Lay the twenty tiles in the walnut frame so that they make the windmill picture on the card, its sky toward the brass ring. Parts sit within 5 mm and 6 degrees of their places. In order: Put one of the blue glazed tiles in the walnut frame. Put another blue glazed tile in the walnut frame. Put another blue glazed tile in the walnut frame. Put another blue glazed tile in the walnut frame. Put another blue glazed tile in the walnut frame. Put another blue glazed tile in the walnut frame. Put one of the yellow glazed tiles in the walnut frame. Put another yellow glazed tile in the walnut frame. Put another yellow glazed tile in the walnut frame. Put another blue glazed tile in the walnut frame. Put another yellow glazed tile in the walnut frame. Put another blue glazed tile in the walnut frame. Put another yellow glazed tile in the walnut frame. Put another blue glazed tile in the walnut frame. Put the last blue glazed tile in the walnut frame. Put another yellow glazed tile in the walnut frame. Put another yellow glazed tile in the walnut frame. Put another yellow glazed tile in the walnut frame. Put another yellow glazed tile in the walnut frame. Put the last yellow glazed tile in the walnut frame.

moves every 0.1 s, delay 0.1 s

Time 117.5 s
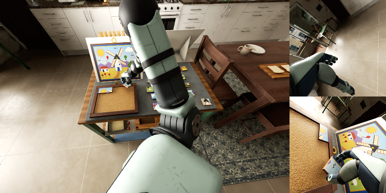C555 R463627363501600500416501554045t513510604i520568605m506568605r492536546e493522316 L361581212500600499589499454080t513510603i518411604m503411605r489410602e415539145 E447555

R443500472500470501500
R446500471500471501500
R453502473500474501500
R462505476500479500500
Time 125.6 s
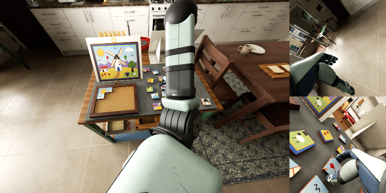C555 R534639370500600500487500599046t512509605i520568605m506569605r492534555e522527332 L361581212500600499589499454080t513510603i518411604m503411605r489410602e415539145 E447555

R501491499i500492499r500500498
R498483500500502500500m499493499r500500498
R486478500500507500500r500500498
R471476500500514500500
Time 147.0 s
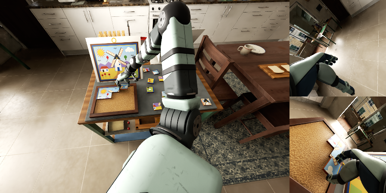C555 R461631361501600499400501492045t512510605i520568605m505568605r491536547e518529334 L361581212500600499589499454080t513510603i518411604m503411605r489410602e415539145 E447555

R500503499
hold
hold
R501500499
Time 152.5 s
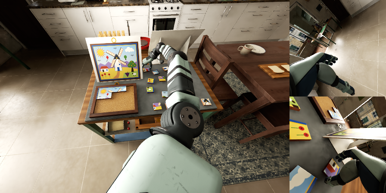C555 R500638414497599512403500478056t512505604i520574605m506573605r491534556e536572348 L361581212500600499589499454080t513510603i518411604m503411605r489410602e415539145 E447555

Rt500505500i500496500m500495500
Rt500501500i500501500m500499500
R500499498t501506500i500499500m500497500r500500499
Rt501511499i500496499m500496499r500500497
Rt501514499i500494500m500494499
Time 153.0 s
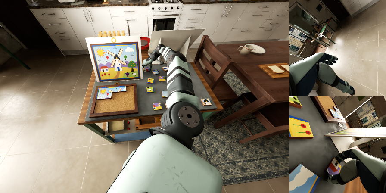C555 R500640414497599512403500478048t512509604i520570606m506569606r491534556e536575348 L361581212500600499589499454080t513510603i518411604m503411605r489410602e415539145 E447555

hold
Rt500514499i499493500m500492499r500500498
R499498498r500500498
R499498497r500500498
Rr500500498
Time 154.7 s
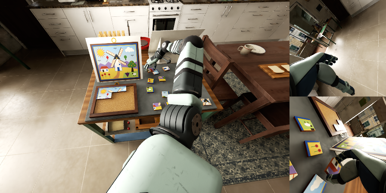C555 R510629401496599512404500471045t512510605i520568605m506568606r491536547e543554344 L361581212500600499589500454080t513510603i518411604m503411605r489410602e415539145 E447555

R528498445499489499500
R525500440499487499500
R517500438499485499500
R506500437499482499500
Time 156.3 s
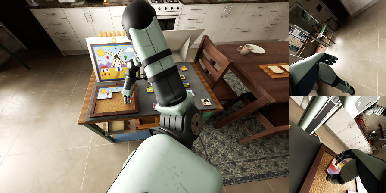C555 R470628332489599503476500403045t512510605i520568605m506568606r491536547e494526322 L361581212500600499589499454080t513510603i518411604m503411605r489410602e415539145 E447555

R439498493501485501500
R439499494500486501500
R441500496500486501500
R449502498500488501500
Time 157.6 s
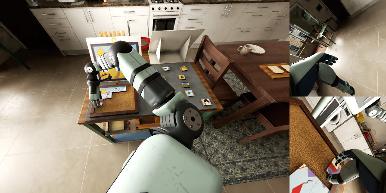C555 R426632328488599499511500401045t513510605i520568605m505568605r491536547e477551327 L361581212500600499589499454080t513510603i518411604m503411605r489410602e415539145 E447555

R502500500
R503500501
hold
hold
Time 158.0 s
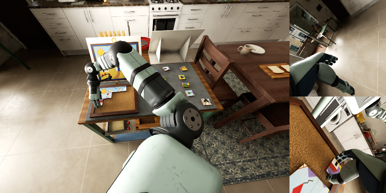C555 R427633328488599499511500401045t513510605i520568605m505568605r491536547e477551327 L361581212500600499589499454080t513510603i518411604m503411605r489410602e415539145 E447555

hold
R500506499499498500500t499514498
R499512497499497499500
R498513498
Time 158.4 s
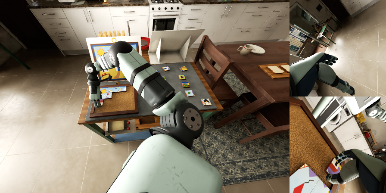C555 R426633328488599498512500401045t513510605i520568605m505568605r491536547e477552327 L361581212500600499589499454080t513510603i518411604m503411605r489410602e415539145 E447555

R497508499500499500500t500511499i499496500m500495499
R498503500t501504500i500499500m500498500
R500500500502500500500t501500500i500501500m500501500
R500497499509501495500t500499500
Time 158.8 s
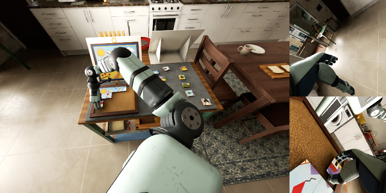C555 R425637327489599498515499401046t512510605i520568605m505568605r491536547e476557327 L361581212500600499589499454080t513510603i518411604m503411605r489410602e415539145 E447555

R500495498516502491500
R498495497515502494500t500499500i500501500m500501500
R496496499510501498500t500497500i500503500m500503500
R497498507t500496500i500504500m500504500r500499503
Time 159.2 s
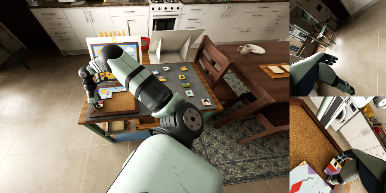C555 R425636327497599515513515402048t513508605i520569605m505570605r491536547e471550318 L361581212500600499589499454080t513510603i518411604m503411605r489410602e416539145 E447555

R498499514t500497500r500499504
R500500514r500499504
R500500510r500499504
hold
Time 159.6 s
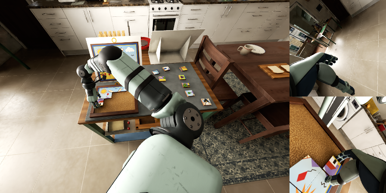C555 R423635331497598518513518403055t513505605i520573605m505574605r491535551e471552319 L361581212500600499589499454080t513510603i518411604m503411605r489410602e415539145 E447555

R501499502
hold
Rm500498500
R501499500t500497500i500501500m500501500r500500501
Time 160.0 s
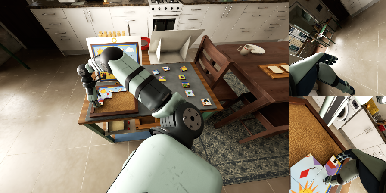C555 R423635333498598518513518403057t513505605i520575605m505575605r491534553e471553321 L361581212500600499589499454080t513510603i518411604m503411605r489410602e415539145 E447555

R501497498501501501500
R504493495r500500502
R517487494501500500500
R533483495
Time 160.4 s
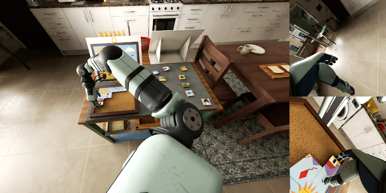C555 R423634332497598519512519403061t512503605i520576605m505576605r491534554e471550319 L361581212500600499589499454080t513510603i518411604m503411605r489410602e415539145 E447555

R548485496
R557491496499499500500
R561496496497499500500
R561499497495500499500
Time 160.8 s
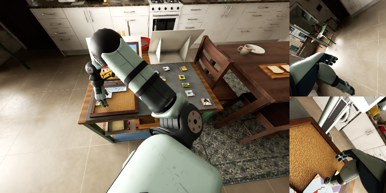C555 R440629330497598519513519403061t512502605i520576605m505576605r491534555e473536311 L361581212500600499589499454080t513510603i518411604m503411605r489410602e415539145 E447555

R561501497493500498500
R562501497493499498500
R562500497493499499500
R562500496493499499500
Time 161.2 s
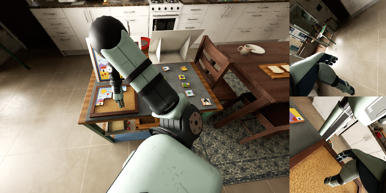C555 R465628329498599511513511401061t512502605i520576605m505576605r491534555e477530309 L361581212500600499589499454080t513510603i518411604m503411605r489410602e415539145 E447555

R561500496494500499500
R560500497495500499500
R560501497496499499500
R560501496
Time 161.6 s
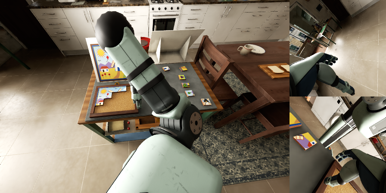C555 R491628328498600502513503401061t512502605i520576605m505576605r491534555e480529312 L361581212500600499589499454080t513510603i518411604m503411605r489410602e415539145 E447555

R552502496
R543503497
R531503498
R521502499
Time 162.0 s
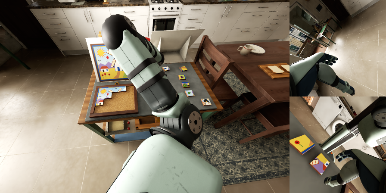C555 R512629326499600501514501401061t513502605i520576605m505576605r491534555e481532317 L361581212500600499589499454080t513510603i518411604m503411605r489410602e415539145 E447555

R512501499
hold
R502500500
hold
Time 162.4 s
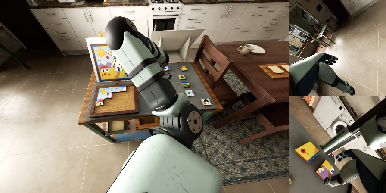C555 R518630326499600501514501401061t513502605i520576605m505576605r491534555e482533319 L361581212500600499589499454080t513510603i518411604m503411605r489410602e415539145 E447555

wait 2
R500512501
R500524502499500499500i500498500m500498500
R500525502t500504500i500494500m500495500
R500518501t500507500m500491500
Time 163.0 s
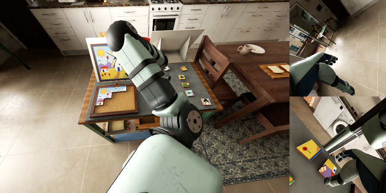C555 R518634327500600500514500401061t512502605i520576605m505576605r491534555e481537322 L361581212500600499589500454080t513510603i518411604m503411605r489410602e415539146 E447555

R501509499t500510500i500494500m500495500
Rt500503500i500495500m500495500
Rt500499500i500495500m500496500
Rt500502500i500498500m500497500
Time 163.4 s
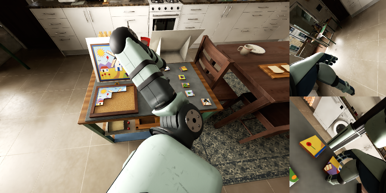C555 R518639327500600500514499401048t513509605i520569605m505569605r491534555e481541324 L361581212500600499589499454080t513510603i518411604m503411605r489410602e415539145 E447555

Rt501510499i499498500m500497499r500500498
Rt501515499i499497500m500496499
Rr500500497
Rt500514498i500493499m500492498
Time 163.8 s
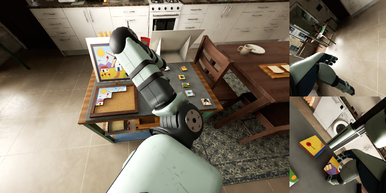C555 R518639327500600500514500401046t513509605i520568605m505568605r491534554e481541324 L361581212500600499589499454080t513510603i518411604m503411605r489410602e415539145 E447555

R501495500i500492499r500500498
R501486500501499501500t500513498r500500498
R493480500m500492499r500500498
R479477500
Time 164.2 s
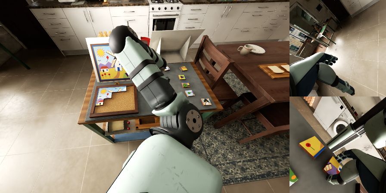C555 R518637327500600500515500401045t512510604i520567605m506568605r491534552e481539323 L361581212500600499589499454080t513510603i518411604m503411605r489410602e415539145 E447555

R463480501r500501498
R451485502
R444491502
R442496502r500501498
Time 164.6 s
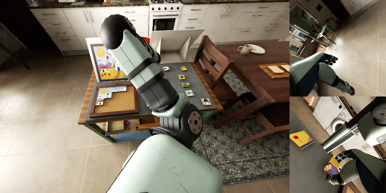C555 R504629327500600501515501401045t512509604i520567605m506567605r491535549e480531315 L361581212500600499589500454080t513510603i518411604m503411605r489410602e415539145 E447555

R442499502500501500500
R442500502
R442499503500501501500
R442499502
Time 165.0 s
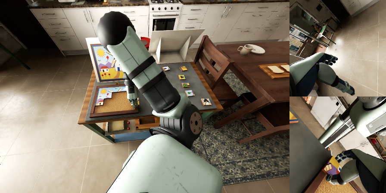C555 R479628328501600501515500401045t512509604i520567605m506567605r491536547e480530313 L361581212500600499589499454080t513510603i518411604m503411605r489410602e415539145 E447555

R442499502
R441500502500501501500
R446502503
R454504502
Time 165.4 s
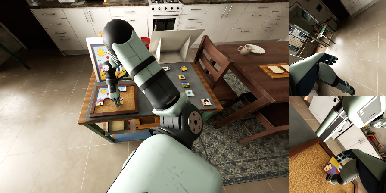C555 R454628328500600501515501401045t512509604i520567605m506567605r491536547e480536319 L361581212500600499589499454080t513510603i518411604m503411605r489410602e415539145 E447555

R465507502500501501500
R477509501
R487508501
R495505500
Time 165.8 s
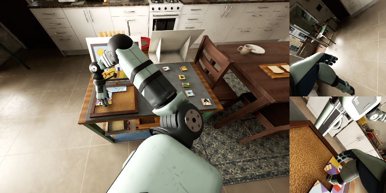C555 R438631329500600501514501401045t512509604i520567605m506567605r491536547e479546325 L361581212500600499589499454080t513510603i518411604m503411605r489410602e415539145 E447555

R500502500
hold
Rt502514499
hold
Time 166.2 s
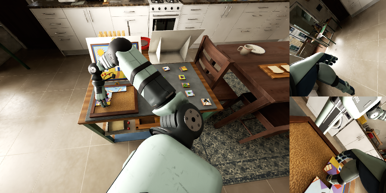C555 R436633329500600501514501401045t512509604i520567605m506567605r491536547e478548325 L361581212500600499589499454080t513510603i518411604m503411605r489410602e415539145 E447555

hold
R502506498499501500500
R502511497498501500500
R500511498498501500500
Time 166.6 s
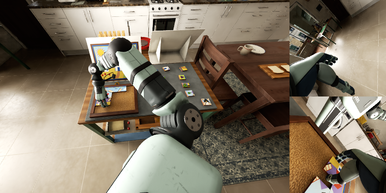C555 R436634329500600500513500401045t514509605i520567605m506567605r491536547e478549326 L361581212500600499589499454080t513510603i518411604m503411605r489410602e415539145 E447555

R498507500t500511499i499495500m499495499
Rt500504500i500498500m500498500
R500500500501500500500t500499500i500501500m500501500
R501498499509500501500
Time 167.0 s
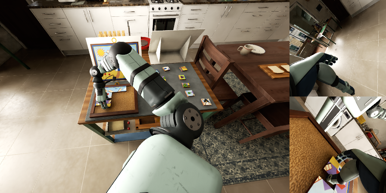C555 R436637328500600499512499401046t514509605i520568605m505567605r491536547e477552327 L361581212500600499589499454080t513510603i518411604m503411605r489410602e415539145 E447555

R502496500516499502500t500499500i500501500m500501500
R502495506515500502500t500499500i500501500m500501500
R501496511510500501500t500497500i500503500m500503500
R500499513t500496500i500504500m500504500
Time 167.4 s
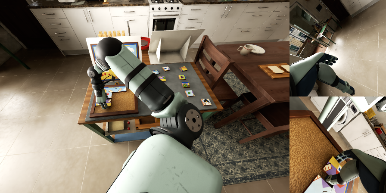C555 R436636330498599515513515402049t513507605i520569605m506569605r491536547e472544317 L361581212500600499589499454080t513510603i518411604m503411605r489410602e415539145 E447555

R500500511t500497500
R501500506i500502500
hold
hold
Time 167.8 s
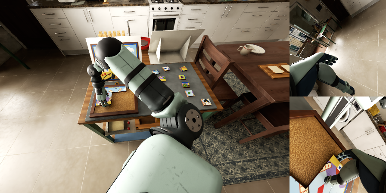C555 R435636333498598518513518403058t513504605i520575605m506575605r491536547e472544317 L361581212500600499589499454080t513510603i518411604m503411605r489410602e415539145 E447555

R501500501
hold
R501499500t500498500i500501500m500501500r500499502
R502496498501500500500i499502500m500502500r500499504
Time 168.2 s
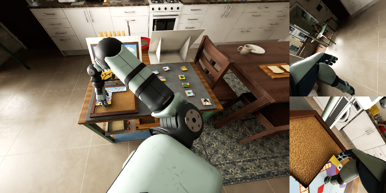C555 R435636334498598518513518403058t513504605i520575605m506575605r491536547e472544317 L361581212500600499589499454080t513510603i518411604m503411605r489410602e415539145 E447555

R504492497501501500500t499498500r500498505
R515487505501502500500r500499505
R529483516500503500500r500499504
R542485527499504500500r500500503
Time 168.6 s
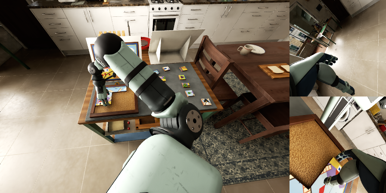C555 R439632335498598520511520403062t513502605i520577605m506577605r491534553e473541315 L361581212500600499589499454080t513510603i518411604m503411605r489410602e416539145 E447555

R551491534497505500500
R554497537495506500500
R554499537494506500500
R553500536493506500500
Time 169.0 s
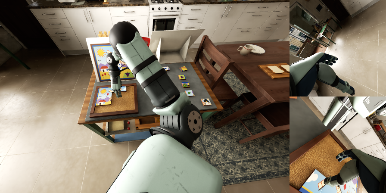C555 R459628349499599515503515401062t513502605i520577605m506577605r491534555e483537323 L361581212500600499589499454080t513510603i518411604m503411605r489410602e415539145 E447555

R554500537492506500500
R554500537492506500500
R554500537493506501500
R554500536496506501500
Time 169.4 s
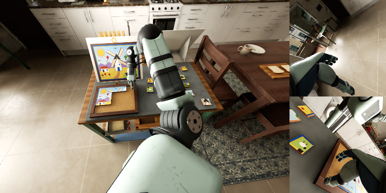C555 R481628365500600504494504400062t513502605i520577605m506577605r491534555e502543338 L361581212500600499589499454080t513510603i518411604m503411605r489410602e415539145 E447555

R553500536498506500500
R546501531499505500500
R538502525499504500500
R527502517500503500500
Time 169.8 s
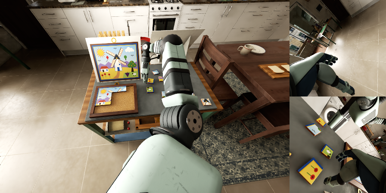C555 R502629379500600500486500401062t513502605i519577605m506577605r491534555e524554346 L361581212500600499589500454080t513510603i518411604m503411605r489410602e415539145 E447555

R517502510
R509500505501501500500
R504499502
hold
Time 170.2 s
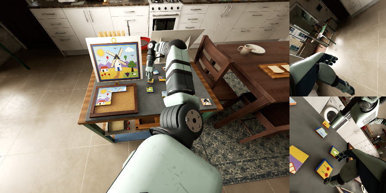C555 R509630383500600500484500401062t513502605i519577605m506577605r491534555e530559347 L361581212500600499589499454080t513510603i518411604m503411605r489410602e415539145 E447555

R501500499
hold
hold
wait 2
R499499498
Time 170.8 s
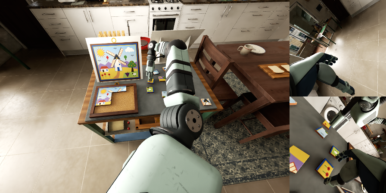C555 R509630383500600501484501401062t513502605i519577605m506577605r491534555e530560347 L361581212500600499589499454080t513510603i518411604m503411605r489410602e415539145 E447555

hold
R499498498
hold
hold
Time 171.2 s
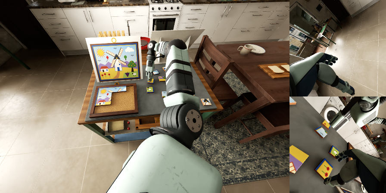C555 R508629383500600501484501401062t513502605i520577605m506577605r491534555e530559347 L361581212500600499589499454080t513510603i518411604m503411605r489410602e415539145 E447555

hold
R503513498
R506525498t500501500i500498500m500498500
R505525499499499499500t500504500i500494500m500495500
R502517499t500508500i500491500m500492500
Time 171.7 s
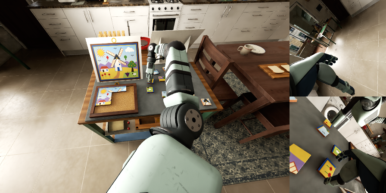C555 R509635383500600500484500401062t513502605i519576605m506576605r491534555e529562348 L361581212500600499589500454080t513510603i518411604m503411605r489410602e415539145 E447555

R501508499500500500500t500510500i500495500m500495500
R500502498t500504500i500495500m500495500
Rt500503500i500496500m500496500
Ri500497500m499498500
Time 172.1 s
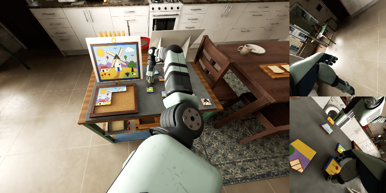C555 R510640383500600500485500401048t513509605i520569605m506570605r491534555e529565348 L361581212500600499589499454080t513510603i518411604m503411605r489410602e415539145 E447555

Rt500508499i500497500m499497499r500500498
Rt501513499i500495500m500495499
R501498499r500500497
R501490499t501514498i500492499m500493498
R499482497501501500500r500500498
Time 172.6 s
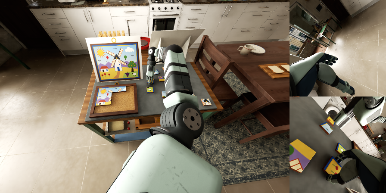C555 R510639383500600500485500401046t513510605i520568606m506568605r491534553e529565348 L361581212500600499589499454080t513510603i518411604m503411605r489410602e415539145 E447555

R487477489501505500500r500500498
R474476479500511500500m500493499r500500498
R461481468499517500500
R454488461499521499500r500501498e468456484
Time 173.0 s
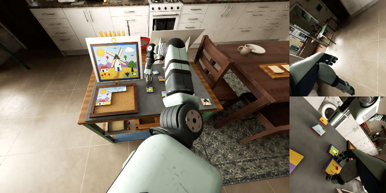C555 R504631379500600501477501403045t513509604i520567605m505568605r491534551e527556347 L361581212500600499589500454080t513510603i518411604m503411605r489410602e415539145 E447555

R450493458499523499500
R450497458499523498500
R449499458499523498500r500501498
R449499459498523498500
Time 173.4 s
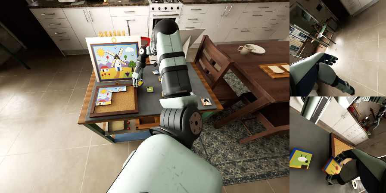C555 R484628363502600500447500415045t513509604i520567605m506568605r491535549e513539339 L361581212500600499589499454080t513510603i518411604m503411605r489410602e415539145 E447555

R450499459498523498500
R450499460497523497500
R450499460497523498500
R450499460498523499500
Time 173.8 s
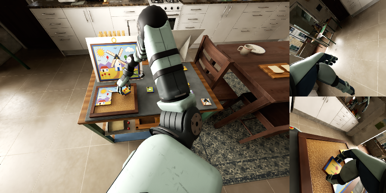C555 R462628346504600496422501438045t513509604i520567605m506568605r491536547e502530329 L361581212500600499589499454080t513510603i518411604m503411605r489410602e415539145 E447555

R451499460498523499500
R452499460499523499500
R457501465499521500500
R465504471500517501500
